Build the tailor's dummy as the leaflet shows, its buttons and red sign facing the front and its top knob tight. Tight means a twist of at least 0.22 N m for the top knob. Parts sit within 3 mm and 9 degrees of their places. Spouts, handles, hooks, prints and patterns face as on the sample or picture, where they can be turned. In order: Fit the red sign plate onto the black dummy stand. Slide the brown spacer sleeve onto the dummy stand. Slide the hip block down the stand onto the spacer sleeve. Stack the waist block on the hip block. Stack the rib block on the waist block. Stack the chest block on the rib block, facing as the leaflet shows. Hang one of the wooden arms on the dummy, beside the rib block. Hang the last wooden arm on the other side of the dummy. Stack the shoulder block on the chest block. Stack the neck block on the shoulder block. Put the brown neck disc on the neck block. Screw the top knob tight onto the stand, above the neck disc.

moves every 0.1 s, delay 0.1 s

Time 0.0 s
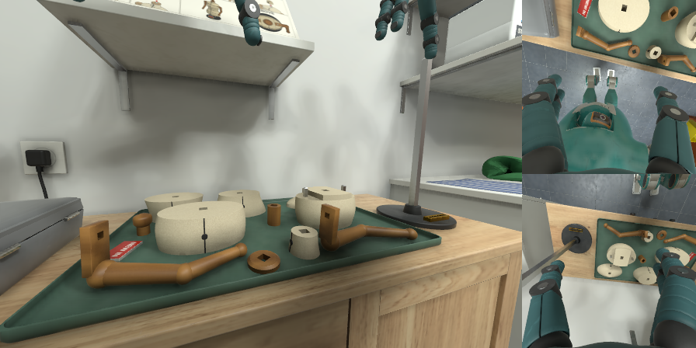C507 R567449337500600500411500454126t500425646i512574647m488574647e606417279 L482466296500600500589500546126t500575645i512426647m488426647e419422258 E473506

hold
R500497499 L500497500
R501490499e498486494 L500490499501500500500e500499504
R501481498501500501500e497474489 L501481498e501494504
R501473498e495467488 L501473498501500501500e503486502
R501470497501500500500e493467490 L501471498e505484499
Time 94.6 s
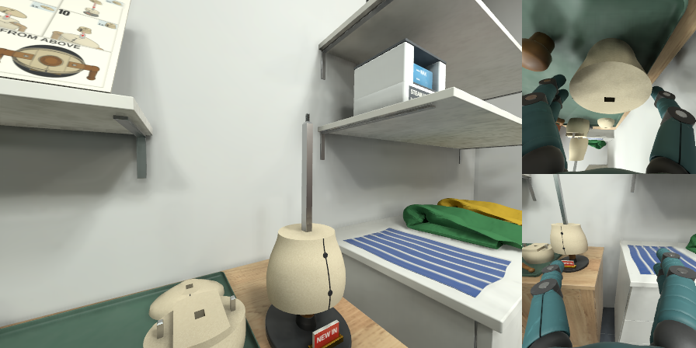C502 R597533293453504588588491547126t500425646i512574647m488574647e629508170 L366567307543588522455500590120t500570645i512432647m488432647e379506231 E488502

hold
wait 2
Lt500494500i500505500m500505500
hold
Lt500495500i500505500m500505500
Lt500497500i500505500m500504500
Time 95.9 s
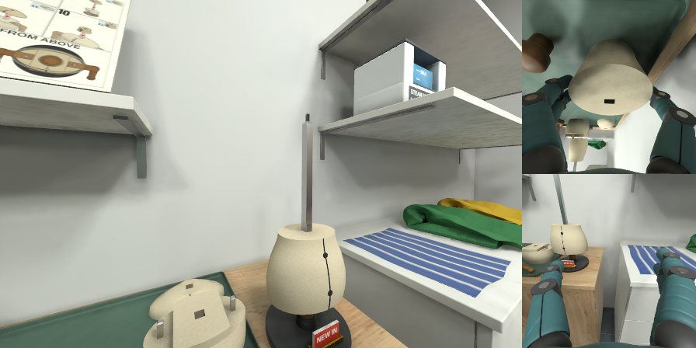C502 R597533293453504588588491547126t500425646i512574647m488574647e629508170 L366567307543588522455500589100t500560646i512444647m488443647e379506231 E488502

Lt500501500i500505500m500499500
Li500505500m500499500
Lt500486501i500509501m500510501
Lt500471500i500519500m500522500
Lt500460496i500528498m500530498
Lt500463497i500529498
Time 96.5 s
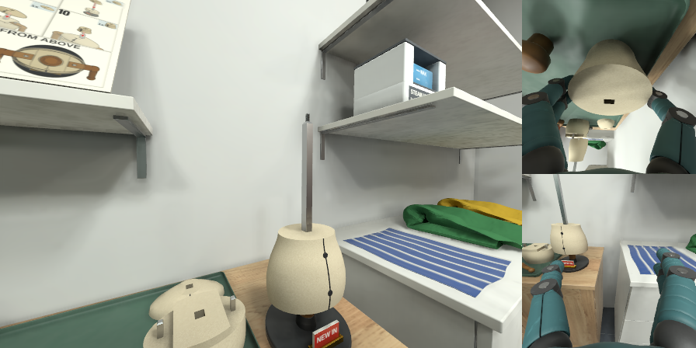C502 R597533293453504588588491547126t500425646i512574647m488574647e629508170 L366567307543588522455500589092t500556645i512448647m488445647e379506231 E488502

Lt500463496i500531497m500532498
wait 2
L500497500
L501493499
L505488498
L512485495
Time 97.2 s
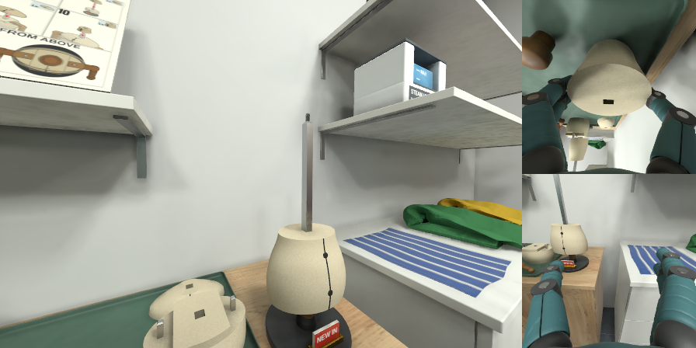C502 R597533293453504588588491547126t500425646i512574647m488574647e629508170 L367564307543588522455500589092t500556645i512448647m488445647e378505229 E488502

L523483490e488502472
L533484484
L542487480
L549488479
L552489478
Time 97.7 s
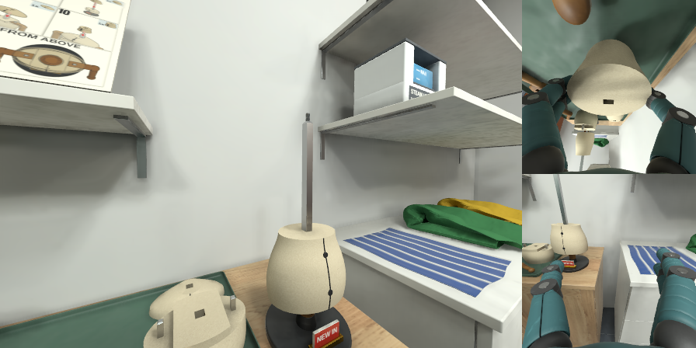C502 R597533293453504588588491547126t500425646i512574647m488574647e629508170 L386557299543588522455499589092t500556645i512448647m488445647e371505212 E488502

L552489478500501500500
L551488479
L550487481
L549483483
L548479486
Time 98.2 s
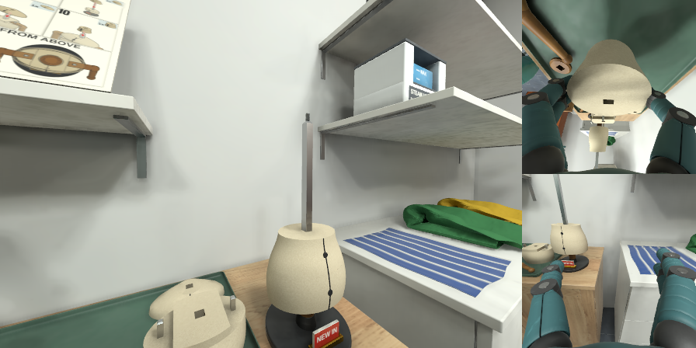C502 R597533293453504588588491547126t500425646i512574647m488574647e629508170 L410551289542588522455499589092t500556645i512448647m488445647e369501203 E488502

L546473490
L545470493
L545467496
L544466497
L543464498
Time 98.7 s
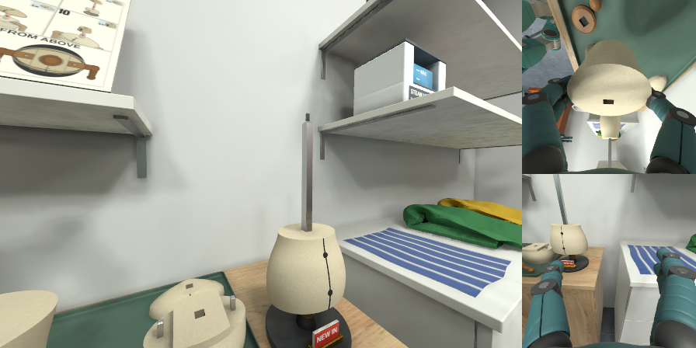C502 R597533293453504588588491547126t500425646i512574647m488574647e629508170 L437533285543588522456499590092t500556645i512448647m488445647e370497212 E488502

L542465498
L538468499
L532472500
L523480500
L514488500
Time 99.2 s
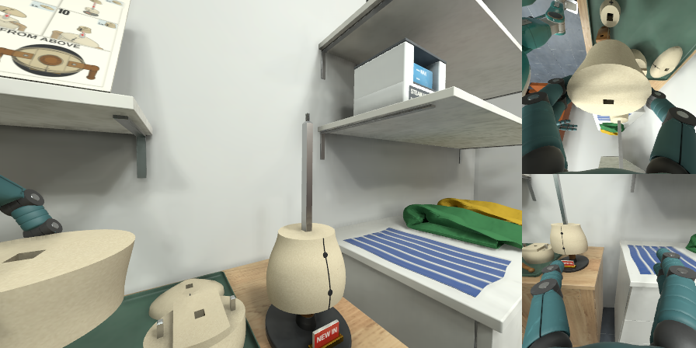C502 R597533293453504588588491547126t500425646i512574647m488574647e629508170 L455518284543588522456499590092t500556645i512448647m488445647e374494227 E488502

L506494500
hold
hold
L500500500
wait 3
L499500501
L499500501500499500500
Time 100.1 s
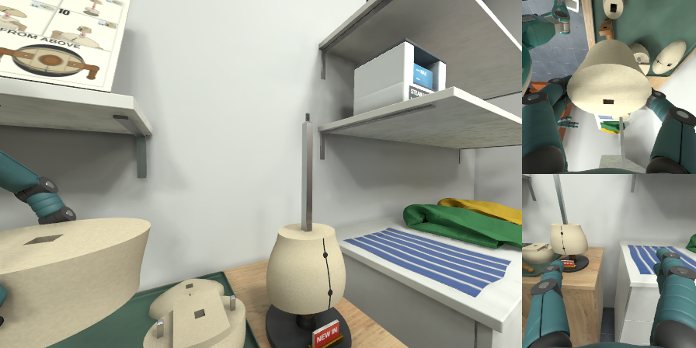C502 R597533293453504588588491547126t500425646i512574647m488574647e629508170 L457516284543588521456500590092t500556645i512448647m488445647e376493231 E488502

hold
hold
B500499501
B501495508
B502488521
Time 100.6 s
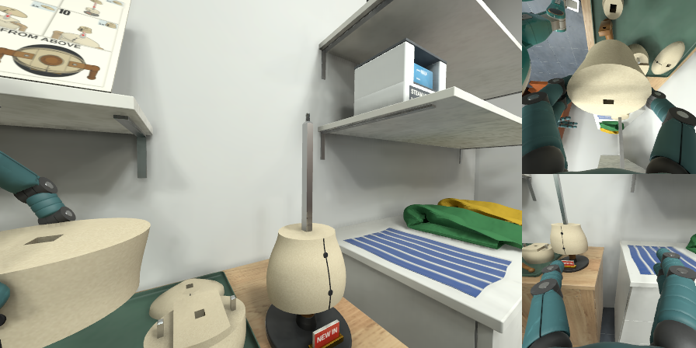C502 R597533293453504588588491547126t500425646i512574647m488574647e629508170 L457516284543588522455500589092t500556645i512448647m488445647e376493231 E488502

B503480535
L503499501 B504474546
B505471551
B505471551
B505474546
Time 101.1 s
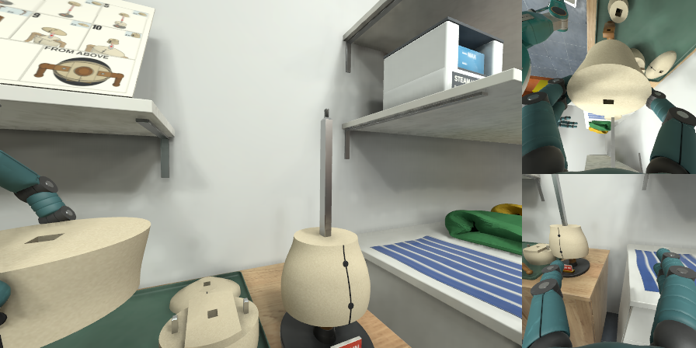C502 R597533293453504588588491547126t500425646i512574647m488574647e629508170 L457516284543588522455500589092t500556645i512448647m488445647e376493231 E488502

B503479537
B502487523
hold
hold
L501496500 B500500500
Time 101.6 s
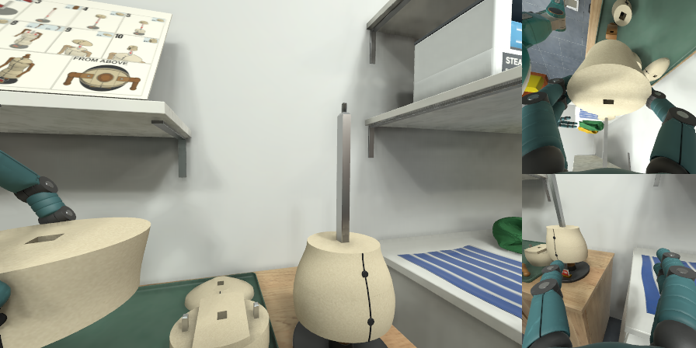C502 R597533293453504588588492547126t500425646i512574647m488574647e629508170 L457516284543588522455500589092t500556645i512448647m488445647e375493231 E488502

L508490501500501500500
L518482504500502500500
L524476506500502500500
L529469507500503500500
L533464508500504500500
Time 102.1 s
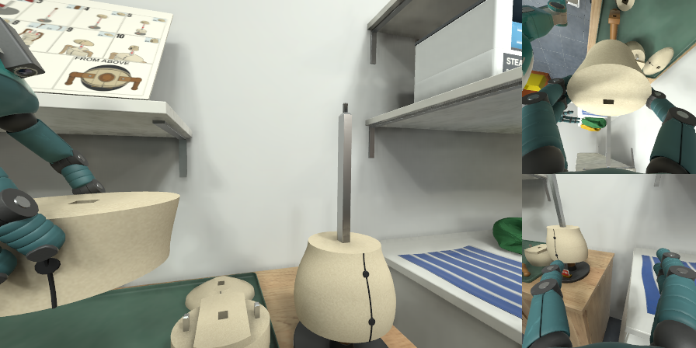C502 R597533293453504588588491547126t500425646i512574647m488574647e629508170 L465508286543588520458500591092t500556645i512448647m488445647e380490239 E488502

L536462511500503500500
L537463513500503499500
L535464516500503499500
L534465518
L534465520500502500500
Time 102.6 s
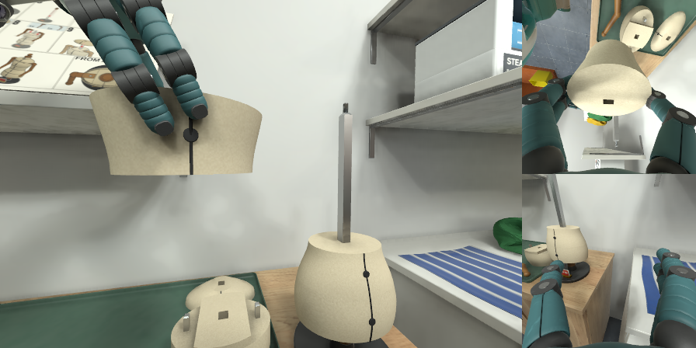C502 R597533293453504588588491547126t500425646i512574647m488574647e629508170 L484488293545588517463500593092t500556645i512448647m488445647e396478259 E488502

L535465520501503500500
L535465520501503499500
L535465521500502499500
L535467522500503499500
L537469522501504500500
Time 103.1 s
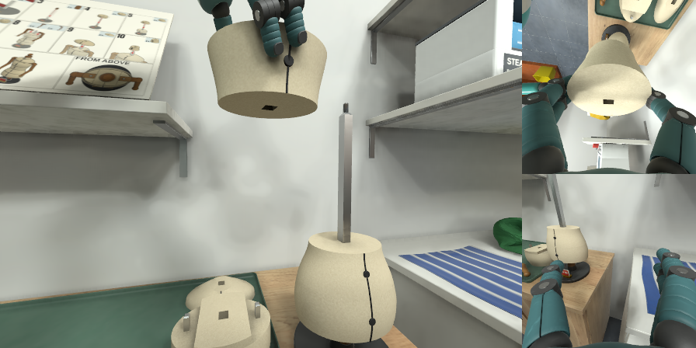C502 R597533293453504588588491547126t500425646i512574647m488574647e629508170 L503470304546588515468501595092t500556645i512448647m488445647e418462270 E488502

L538473523501505500500
L539476524500505499500
L539484525500505499500
L537491524501504499500
L530499521
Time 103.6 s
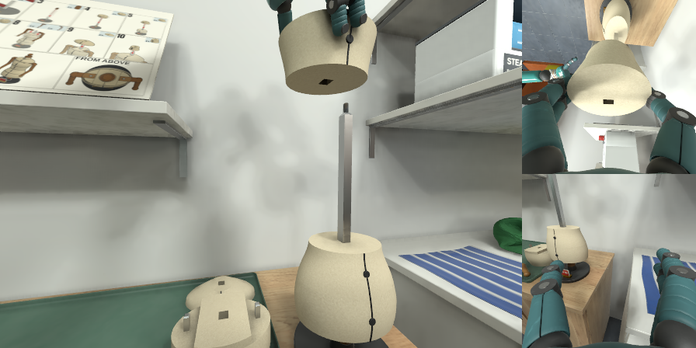C502 R597533293453504588588491547126t500425646i512574647m488574647e629508170 L524458317547588510477501597092t500556645i512448647m488445647e445449272 E488502

L521504516501501500500
L512505510
L505503505
hold
L499501500
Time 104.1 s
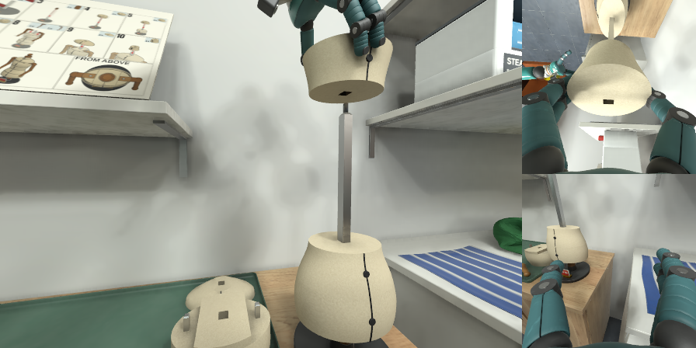C502 R597533293453504588588491547126t500425646i512574647m488574647e629508170 L532459323547588510479500598092t500556645i512448647m488445647e460446270 E488502

hold
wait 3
L500499500
L500498500
hold
hold
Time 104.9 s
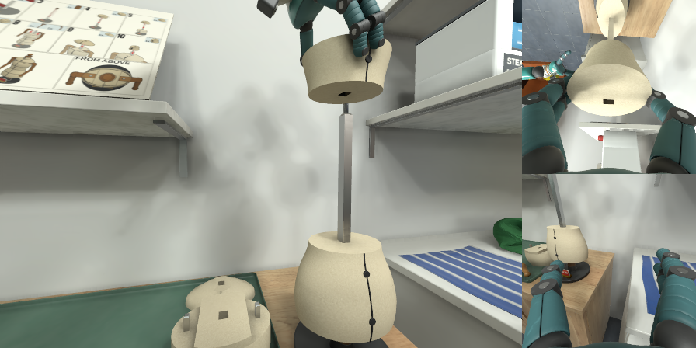C502 R597533293453504588588491547126t500425646i512574647m488574647e629508170 L532459323547588510478500598092t500556645i512448647m488445647e460446270 E488502

hold
L500501500
L500502500
L501505501499501500500
L501507501
L501509500
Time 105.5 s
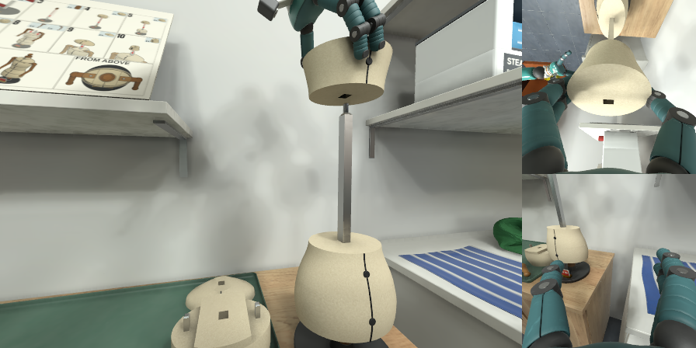C502 R597533293453504588588491547126t500425646i512574647m488574647e629508170 L532461323547588509479501598092t500556645i512448647m488445647e460446270 E488502

L500510500
L500511500
L500512500
L500513500
L500516500
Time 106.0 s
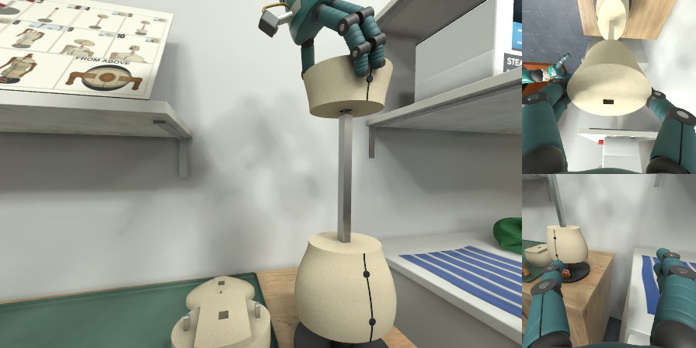C502 R597533293453504588588491547126t500425646i512574647m488574647e629508170 L532468323547588509479501598092t500556645i512448647m488445647e456451272 E488502

L500521500
L500528500
L499536501e489528508
L500542501
L500546500
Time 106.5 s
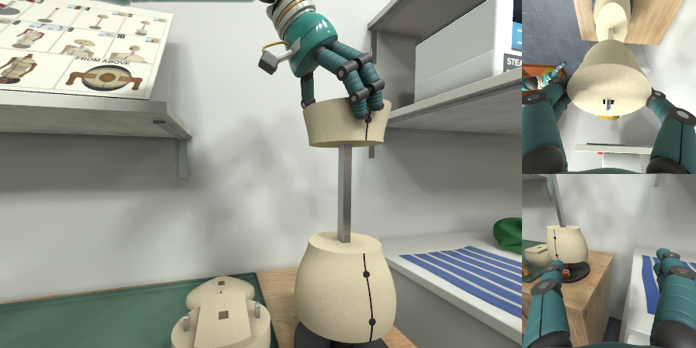C502 R597533293453504588588491547126t500425646i512574647m488574647e629508170 L532482323547588509480501598092t500555645i512448647m488445647e452460275 E488502

L499547500
L499548500
L500547500
L500545501
L500539501
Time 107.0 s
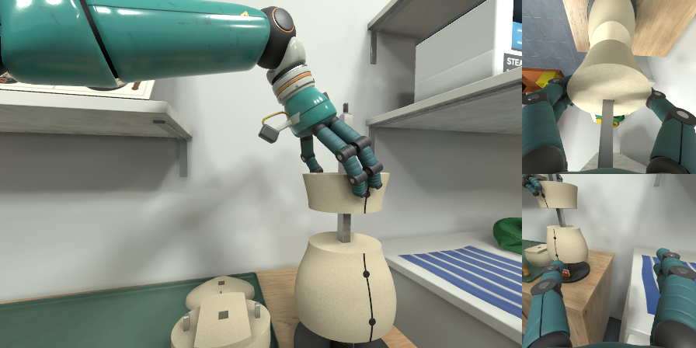C502 R597533293453504588588491547126t500425646i512574647m488574647e629508170 L532510323547588509480501598092t500555645i512448647m488444647e445479277 E488502

L500529500
L500520500
L500511500
L500505500
hold
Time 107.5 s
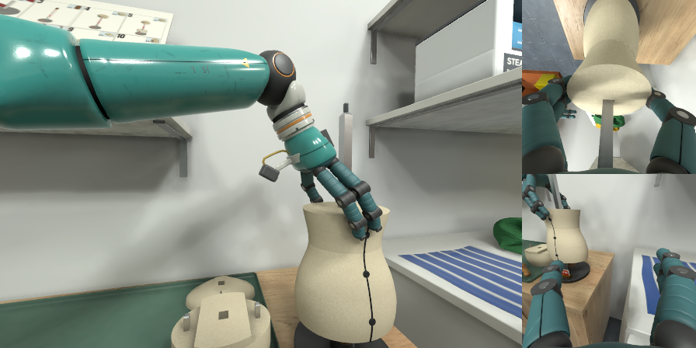C502 R597533293453504588588491547126t500425646i512574647m488574647e629508170 L532519323547588509480501598092t500555645i512448647m488444647e444485277 E488502

hold
Lt500481500i500516500m500516500
L500501501t500501500i500500501m500500501
Lt500501500i500499500m500499500
Lt500503500i500498500m500498500
Lt500503500i500497500m500497500
Lt500507500i500492500m500493500
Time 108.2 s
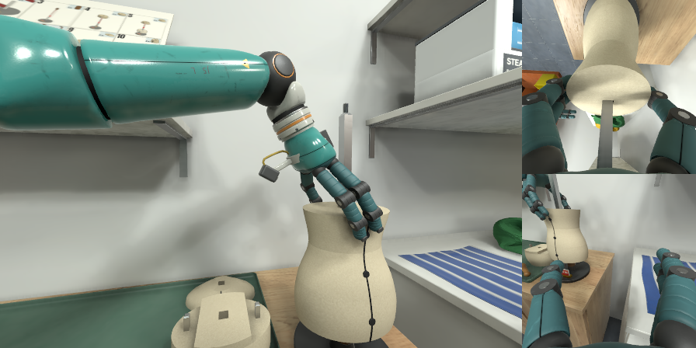C502 R597533293453504588588491547126t500425646i512574647m488574647e629508170 L532519323547588509480501598099t500559645i512444647m488441647e444485277 E488502

hold
Lt500503500i500495500m500498500
R499500500 L499499499m500502500
R495501499503499498500 L498497499
R489503497506497495500 L495495499
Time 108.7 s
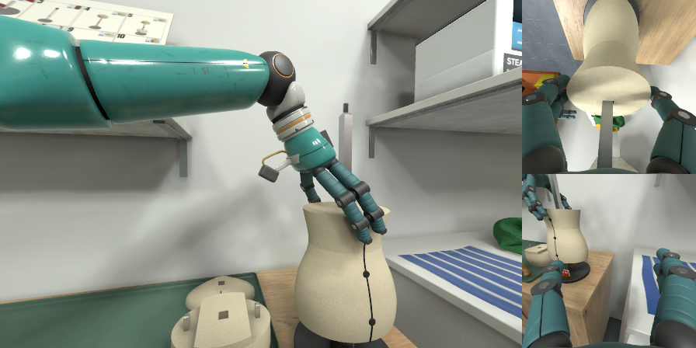C502 R597533293453504588588491547126t500425646i512574647m488574647e629508170 L532519323547588509480501598109t500563645i512438647m488437647e444485277 E488502

R480507494511495490500 L490490498
R470510491516493486500 L483486496
R462513489521490483500 L475483492501500500500
R457515487524489481500 L469484488
R455516487526489481500e473537504 L466489480
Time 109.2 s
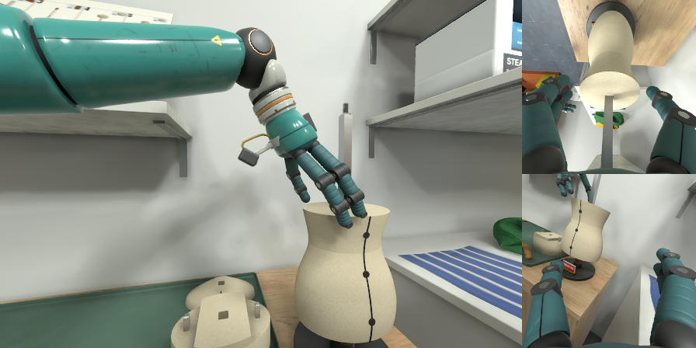C502 R582538288442492581575457550126t500425646i512574647m488574647e622520169 L523513320547588510480500598109t500564645i512437647m488438647e437483276 E488502

R454515487527490482500 L465495472
R454515487528490483500 L465502465e459513486
R454514487528490483500 L465506461
R455513488529490484500 L463509461
R455511488530490486500 L460511464
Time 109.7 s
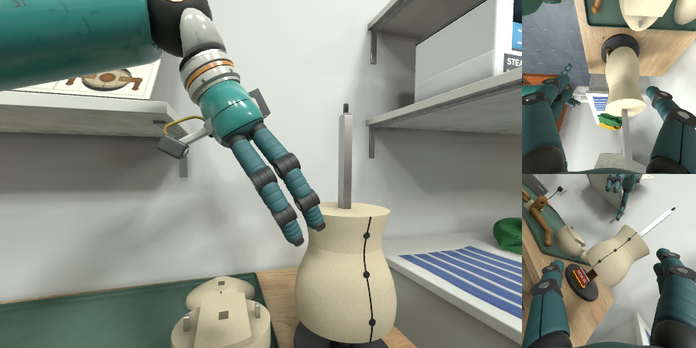C502 R556546280424476560547416527126t500425646i512574647m488574647e607538173 L504512303547587510479500598109t500564645i512437647m488438647e415487270 E488502

R456505488530490487500e482522517 L457511467
R457499487530491488500 L455511470499502501500
R458494487531491490500 L454511471499506501500
R459491487532490491500 L454512472499510500500
R459489488532490492500 L454513473499517500500
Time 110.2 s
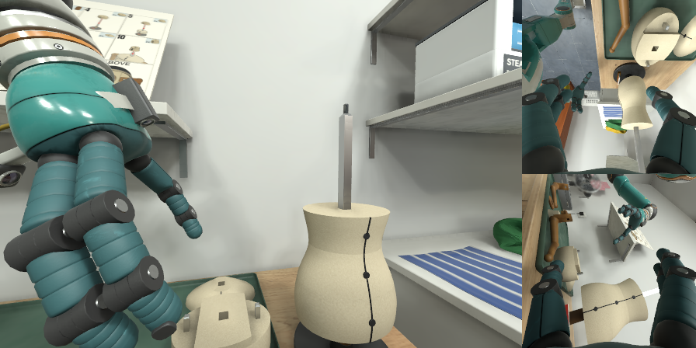C502 R532546272410468529527406480126t500425646i512574647m488574647e598550182 L481518286548588507485500599109t500564645i512437647m488438647e392493253 E488502

R458489488532491494500 L454514474499523501500
R458490488532491495500e485516528 L454514474499526501500
R459490488533490496500e483516531 L453513474499527500500
R458489488533490497500e485514534 L453513475500526500500
R458488487533490498500 L453512475500523501500
